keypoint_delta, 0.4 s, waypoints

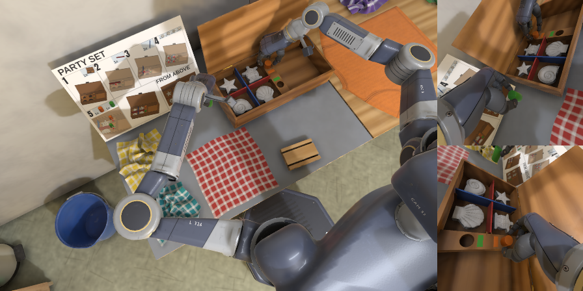R 171 866 615, 0 100 -1, -100 0 -5, 21, tips 14 21 124, 15 72 125, 7 44 72, -10 41 63, -21 39 57. L -44 803 435, 0 100 0, -20 0 -98, 11, tips 14 -28 124, 15 -63 125, 7 -45 62, -10 -43 56, -22 -42 51. Base. Camera 946, -1 95 32, 100 1 0

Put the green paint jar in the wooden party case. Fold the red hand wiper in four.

R500499500505499500496499499t500499500i500501500m500500503r500499503l500500502 L500500500502500511498500489t501487497i502513496m500500500r500500500l501501500 B500500500
